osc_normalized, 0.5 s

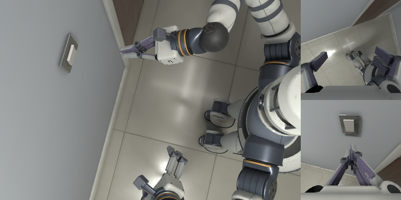R 489 -42 1194, 85 24 -47, 23 -97 -7, 0. L 335 236 1131, 18 -39 -90, -38 -87 30, 120. Camera 375 171 1985, 4 -13 -99, -97 -24 0

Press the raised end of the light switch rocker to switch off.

[0.351, 0.147, 0.054, -0.054, -0.182, 0.008, 0.99, 0.000, 0.000, 0.000, 0.000, 0.000, 0.000, -1.00]
